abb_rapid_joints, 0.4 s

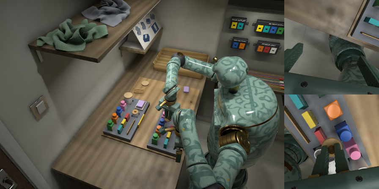R joints 114 11 -90 107 -114 109 -7, 406 15 155, 1 0 -100, 92 -38 1, 13. L joints 145 70 -101 139 163 -121 112, 318 266 230, 0 0 -100, 0 -100 0, 110. Torso joints 239. Base. Camera 328 828 1058, 20 -72 -67, -97 -24 -3
T_ROB_R: MoveAbsJ [114.2,11.3,-89.5,106.6,-113.8,108.7,-7.2], vmax, fine, tool0;
T_ROB_R: g_MoveTo 12.7;
T_ROB_L: MoveAbsJ [144.5,69.7,-100.5,139.2,163.4,-121.3,112.1], vmax, fine, tool0;
T_ROB_L: g_MoveTo 110.0;
Set_torso [238.5];
Set_base [0.0,0.0,0.0];

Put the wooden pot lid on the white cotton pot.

T_ROB_R: MoveAbsJ [107.6,15.5,-90.8,123.6,-119.4,106.7,6.4], vmax, fine, tool0;
T_ROB_R: g_MoveTo 8.9;
T_ROB_L: MoveAbsJ [144.9,69.6,-100.5,139.2,163.7,-121.5,112.3], vmax, fine, tool0;
Set_torso [237.4];
